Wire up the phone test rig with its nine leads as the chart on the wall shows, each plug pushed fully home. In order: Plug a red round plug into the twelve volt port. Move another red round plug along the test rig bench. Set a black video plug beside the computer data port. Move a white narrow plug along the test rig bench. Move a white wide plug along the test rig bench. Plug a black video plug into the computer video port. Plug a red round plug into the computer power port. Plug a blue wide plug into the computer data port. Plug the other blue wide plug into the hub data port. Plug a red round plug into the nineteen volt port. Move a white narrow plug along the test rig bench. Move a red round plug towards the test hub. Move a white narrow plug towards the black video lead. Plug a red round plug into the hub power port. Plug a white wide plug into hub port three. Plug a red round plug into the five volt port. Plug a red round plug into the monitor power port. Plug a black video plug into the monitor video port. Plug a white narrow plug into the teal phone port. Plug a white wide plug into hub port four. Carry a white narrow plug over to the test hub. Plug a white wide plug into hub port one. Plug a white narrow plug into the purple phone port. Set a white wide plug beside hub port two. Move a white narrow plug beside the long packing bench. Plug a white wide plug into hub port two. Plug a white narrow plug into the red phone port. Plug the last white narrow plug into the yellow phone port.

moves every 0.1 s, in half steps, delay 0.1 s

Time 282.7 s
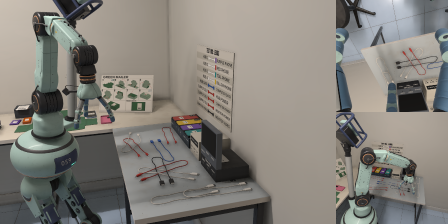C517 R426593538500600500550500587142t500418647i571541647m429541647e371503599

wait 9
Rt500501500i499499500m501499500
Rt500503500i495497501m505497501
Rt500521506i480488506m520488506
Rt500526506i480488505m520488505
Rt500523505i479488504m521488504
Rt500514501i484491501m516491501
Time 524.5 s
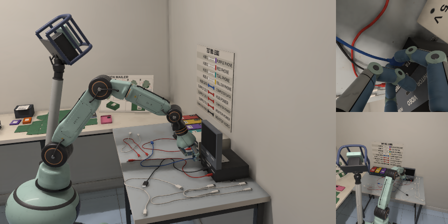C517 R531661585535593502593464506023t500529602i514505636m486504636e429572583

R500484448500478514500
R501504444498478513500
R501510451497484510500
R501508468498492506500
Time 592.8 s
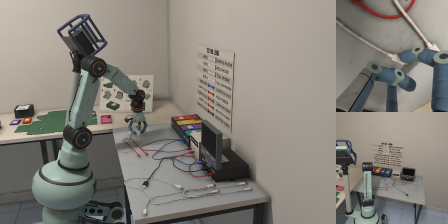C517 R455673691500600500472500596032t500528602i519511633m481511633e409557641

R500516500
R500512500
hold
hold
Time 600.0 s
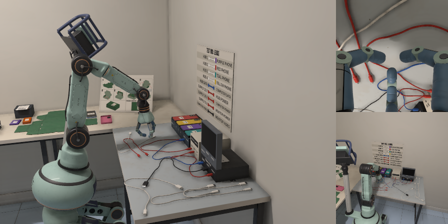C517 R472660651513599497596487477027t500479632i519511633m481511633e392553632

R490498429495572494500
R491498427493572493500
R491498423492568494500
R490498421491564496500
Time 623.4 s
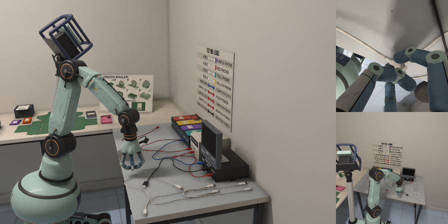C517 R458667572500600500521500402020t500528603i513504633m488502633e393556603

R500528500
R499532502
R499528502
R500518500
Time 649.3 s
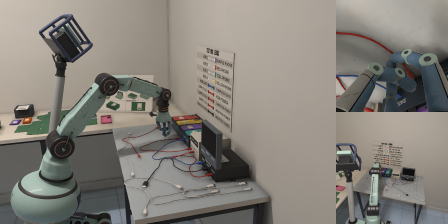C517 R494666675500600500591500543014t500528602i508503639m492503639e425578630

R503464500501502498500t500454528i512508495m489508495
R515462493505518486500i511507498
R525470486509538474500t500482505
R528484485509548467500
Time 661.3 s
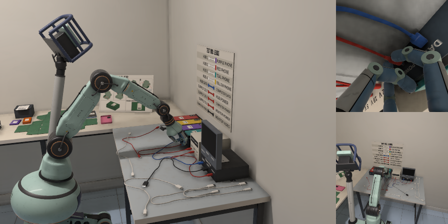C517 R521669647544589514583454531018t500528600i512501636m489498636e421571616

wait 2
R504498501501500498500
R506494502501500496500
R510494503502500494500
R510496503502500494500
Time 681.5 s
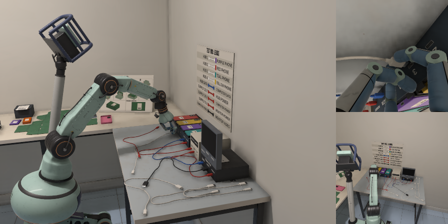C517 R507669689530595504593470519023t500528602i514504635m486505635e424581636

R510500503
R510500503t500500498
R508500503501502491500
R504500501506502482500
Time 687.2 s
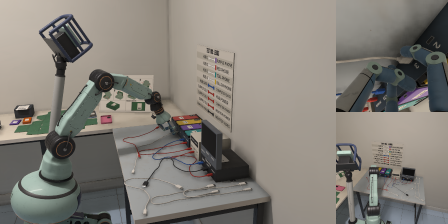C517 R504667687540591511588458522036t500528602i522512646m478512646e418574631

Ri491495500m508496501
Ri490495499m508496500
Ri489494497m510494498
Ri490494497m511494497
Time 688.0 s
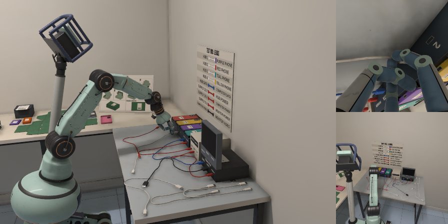C517 R504667687540591511588458522015t500528601i508504646m492504646e418574631

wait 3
Rt500500501
hold
R502500501t500500502
R505500503
R507500505
R508500506
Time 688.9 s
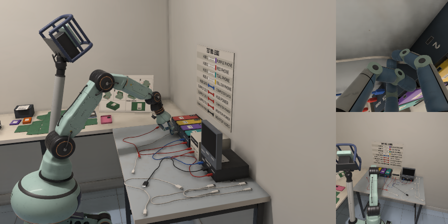C517 R505667687540591511588458522014t500528603i508503646m492503646e419574631

R510500507t500500498
R510500507
R511500505i496502499
R512498504
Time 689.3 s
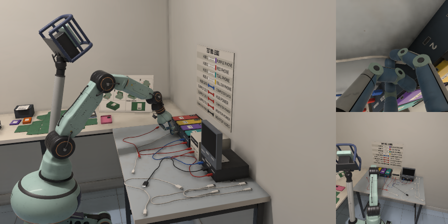C517 R506667689540591510588459522013t500528601i508499645m492499645e420576632

R515498503
R515498503t500500501m504504500
R517500504i495507500
R517500504t500500501i492512500m506508500
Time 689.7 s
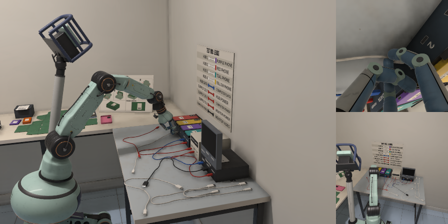C517 R508667689540591510588459522015t500528601i507496643m492496644e421577633

R517500504t500500501m509511500
R515502503i493512501m509511500
R502502501t500500498i495513502m510511499
Ri496514504m510511499
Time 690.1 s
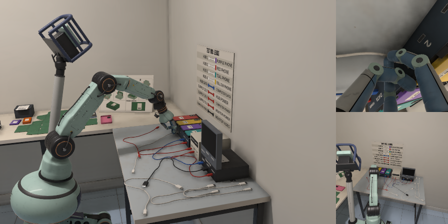C517 R509667689540591510588459522012t500528602i505497643m493498645e421577633

Ri496511502m511510497
R509504501i498505500m512509495
Rt500500501i499503500m512509494
Rm512509494
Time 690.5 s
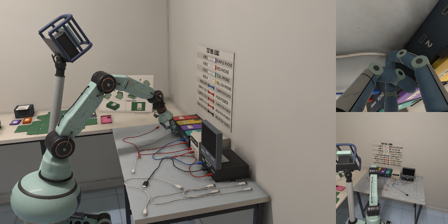C517 R508667689540591510588459522011t500528600i506499644m495500644e421576633

Rt500500502
Ri508511503m495511501
Ri507510502m495510500
Ri508511503m495510500
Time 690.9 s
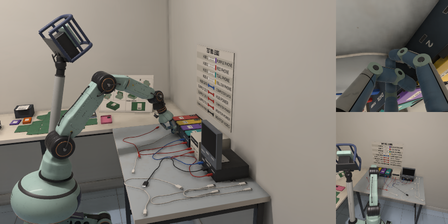C517 R508667689540591510588459522012t500528602i508499643m494500641e421577633

Rt500500498i507515503m493511502
Rt500499498i507520505m489513506
Ri509522506m486513508
Ri510523507m485513507
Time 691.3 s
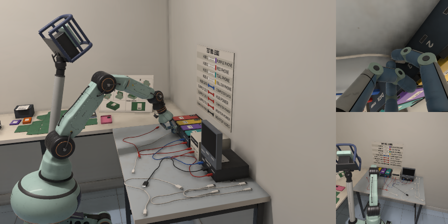C517 R508667689540591510588459522023t500528600i511502642m484511645e421576633

Ri510523506m489504504
Rt500501501m499496500
Rm504493498
Rt500501502m506494498
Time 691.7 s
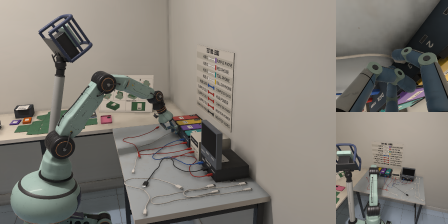C517 R508667689540591510588459523027t500528601i511502642m477511647e421576633

hold
Ri510523506
R508496503t500487514i505510494m505500488
R503480502t500460528i510511488m500503489
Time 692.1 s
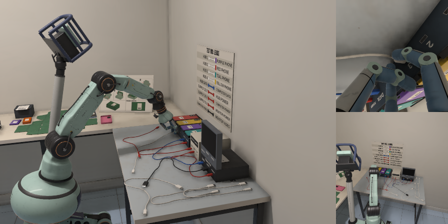C517 R508666689540591511588459523023t500526606i513503641m483508643e421576632

R495462507500498500500t500457525i509511486m499503489
R474454523498482503500t500470515i505504494m497502496
R457458543497466508500t500483505i501500501
R454476558496456509500i499498504
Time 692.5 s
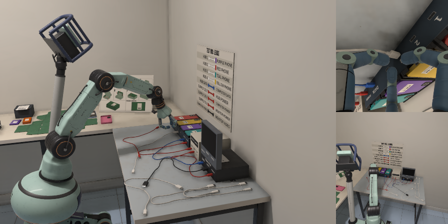C517 R503658694536592514585461534025t500483632i520513630m482510633e417574632

R453494565495448511500
R456504569493446510500
R456506569493446510500
R456508569491448509500
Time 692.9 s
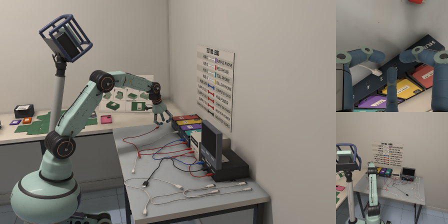C517 R492658709522595521568469567027t500479633i519511633m482510633e418577637

R458508566493454507500
R467506553495468504500
R477504535498480503500
R488502516
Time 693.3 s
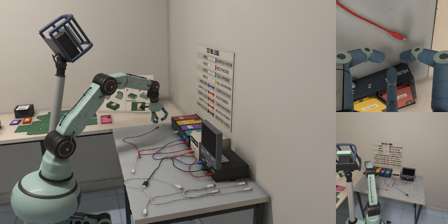C517 R485659720513597521549475584027t500479633i519511633m482510633e419582644

hold
R500500500
hold
Rt500508503
Rt500509506
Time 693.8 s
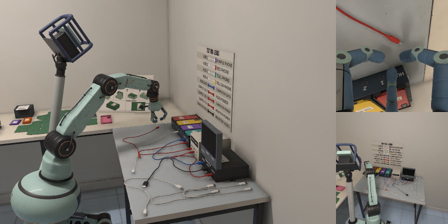C517 R485659721513597521548475584026t500481634i519511633m482510633e420582644

Rt500515498
Rt500520489
Rt500520488
Rt500518486
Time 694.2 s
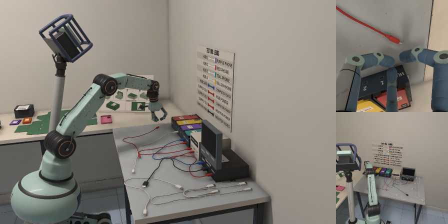C517 R485659721513597521548475584015t500503627i519511633m482510633e420582644

Rt500517485
Rt500515483
Rt500513483
Rt500509488
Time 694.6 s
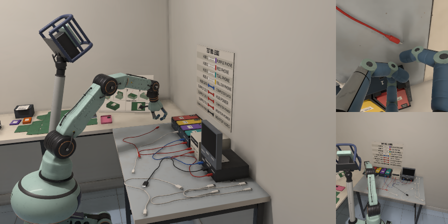C517 R485659721513597521548475584028t500523607i519511633m482510633e420582644

hold
hold
R499510502
R495522504500502500500
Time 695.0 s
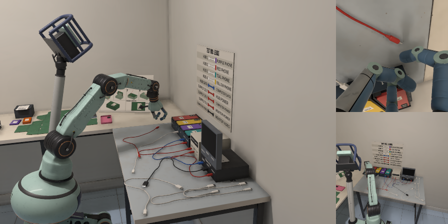C517 R484660721513597521548475584031t500528601i519511633m482510633e420582645

R491536506500506500500t500500501
R488544506499506502500t500500502
R488548506499506502500
R492548504500506500500
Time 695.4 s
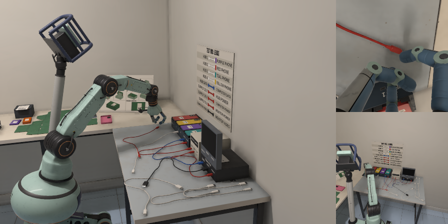C517 R482669722513597520552476582031t500528602i519511633m482510633e420584646

R494538501
R498524499
R500516500
R500510500
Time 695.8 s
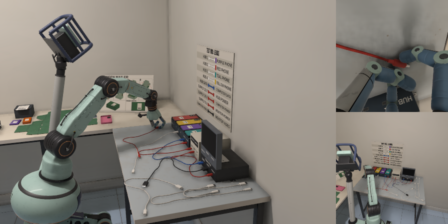C517 R482675723514597520553476581031t500528603i519511632m482510632e421585647

R500508500
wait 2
R498502499
R497498498
hold
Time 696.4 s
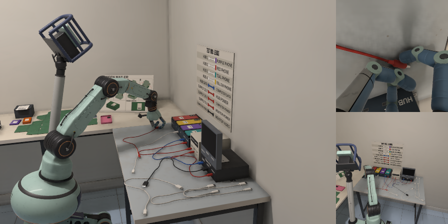C517 R482675722514597520553476581031t500528603i519511632m482511632e420585647

hold
Rt500500499
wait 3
Rt500500501
R500498500
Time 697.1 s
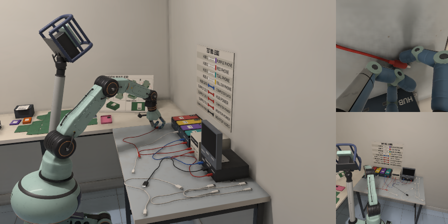C517 R481674722513597520553476581031t500528602i519511633m482511633e420585647

hold
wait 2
Ri493496502m507496502
Ri492495500m509495500
Ri491495498m509495498
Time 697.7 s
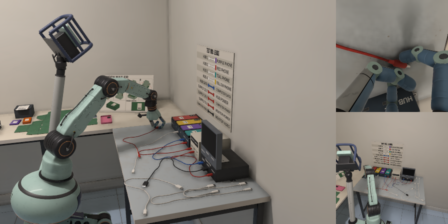C517 R481674722514597520553476581027t500528603i516509634m484509634e420585647

Ri490494496m510494496
Ri490494495m511494494
Rt500500499i489496495
Rm511497494
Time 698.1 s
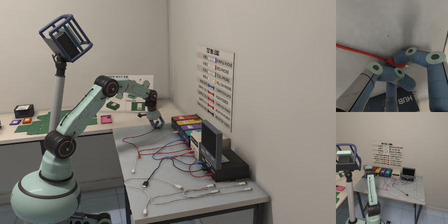C517 R481674722514597520553476581019t500528603i513504634m489503633e420585647

hold
hold
hold
R498480496
R495454489
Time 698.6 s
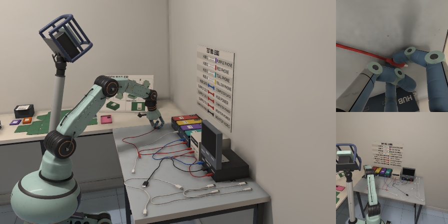C517 R481672722513597520553476581019t500528602i512503634m488503634e420584647

R489426467500504500500
R482412443500508500500
R476410427500508500500
R474418420499508502500
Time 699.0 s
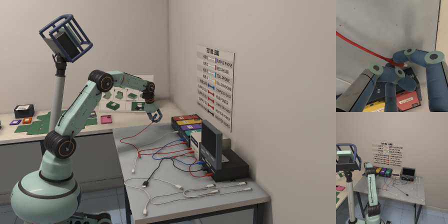C517 R478655711515597520556475579019t500528602i512503634m488503634e413573636

R472420416499510502500
R473424414499512502500
R476426409499512502500
R480430407499512502500
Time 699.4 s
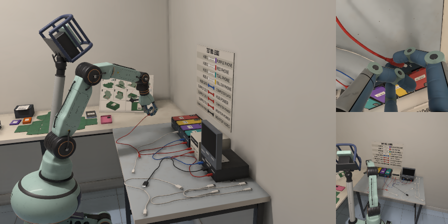C517 R472638693516597519563475574019t500528602i512503634m488502634e402561620

R485434401497512500500
R490440397497514500500
R498448396499514502500
R504454392499514502500
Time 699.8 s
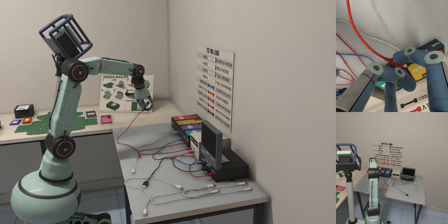C517 R470625670518597518570475567019t500528602i512504634m488502634e390555607

R509458388499514502500
R511462388497514500500
R514466387497514500500
R516468388497514500500
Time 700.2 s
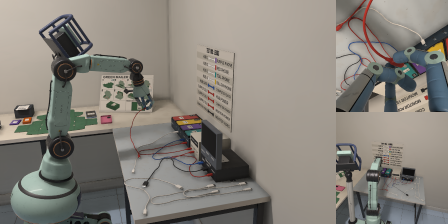C517 R471617646519597516576475560019t500528602i512504634m488502634e380553602

R519470384498516499500
R524476384498516499500
R530486386497514500500
R539498387497514500500
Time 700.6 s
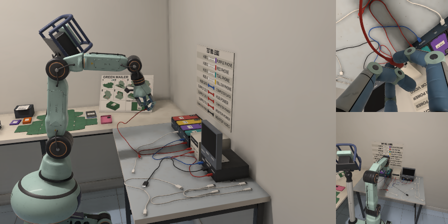C517 R476612621521597513582475551019t500528602i512504634m488502634e377553604

R546512391499516502500
R553524395499516502500
R559538400498514499500
R563548412497512498500
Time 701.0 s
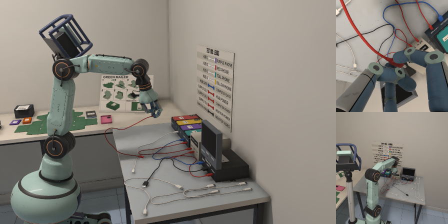C517 R487616599521597512587476542019t500528602i512504634m488502634e388555605

R569558424498514499500
R575570436498514499500
R578582460498512499500
R578588484498512499500
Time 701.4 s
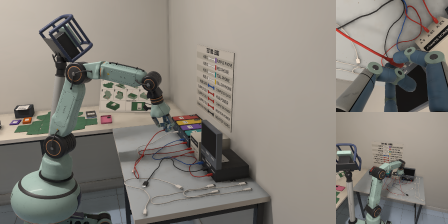C517 R502631585522597509591476534019t500528602i512504634m488502634e405560601

R575590509498512499500
R571592528498510499500
R565590539498510499500
R560584540500508497500
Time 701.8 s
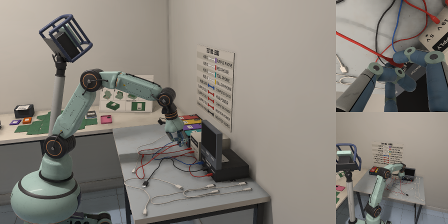C517 R517649589522597507593477527019t500528602i512504634m488502634e420569599

R549568535500506497500
R533546523501504498500
R515524513
hold
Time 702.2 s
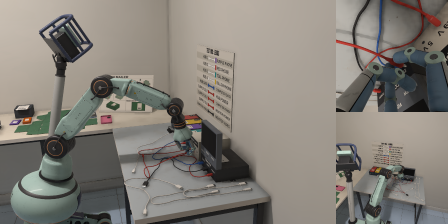C517 R525660595523597506594476524019t500528602i512504634m488502634e428575600

hold
hold
hold
hold
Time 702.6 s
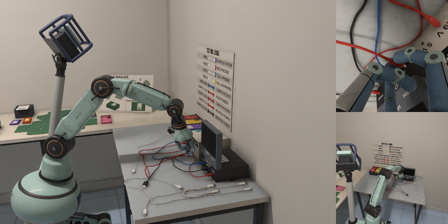C517 R525660595523597506594476524019t500528602i512504634m488502634e428575600

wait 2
R500504507
R497510518498496499500
R496518529500492497500
R496524539501488496500
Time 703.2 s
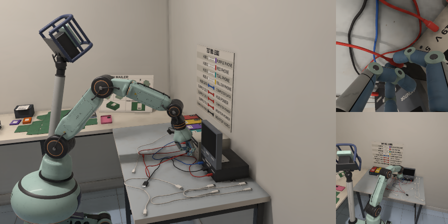C517 R524662598524597507593475527019t500528602i512504634m488502634e427574601

R501528540501488496500
R503528534501488496500
R506524522
R509518509501496498500
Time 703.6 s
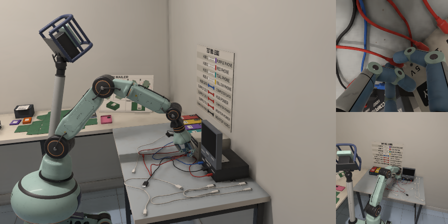C517 R525668605526596509590472534019t500528602i512504634m488502634e429575603

R506510502
R500504500500498500500
hold
R500500500
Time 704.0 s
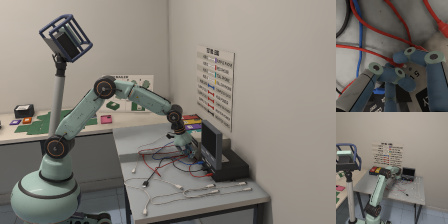C517 R526669606526596509589472535019t500528602i512504634m488502634e429576603

R503500500t500500499
R510500500
R514498500t500500501
R515498503
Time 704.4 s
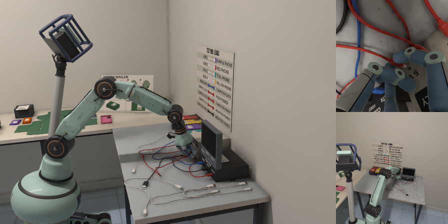C517 R528669606526596509589472535019t500528601i512504634m488502634e431577603

R512500504
R512502504
R510500503501500498500
R509500501503500490500
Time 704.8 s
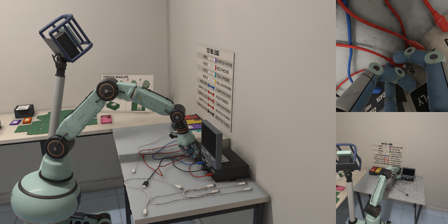C517 R530669606526596510589472535019t500528603i512503634m488501633e432579603

R506500502506500482500
R504498501506500477500
R506500499506500477500
R504500498503500485500
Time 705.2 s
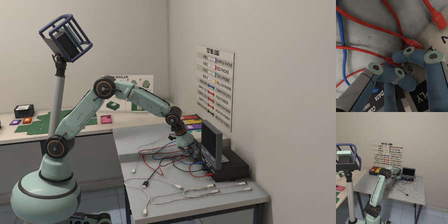C517 R531669607541590514584457534019t500528602i512502634m489499633e428575603

R503500500
hold
hold
hold
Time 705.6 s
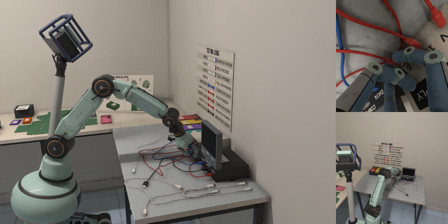C517 R532669607543589514583455534018t500528603i512502634m489499633e428575603

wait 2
Rt500500498i490499501m511501501
Ri489498498m513500497
Rt500500499
Ri488499494m512500493
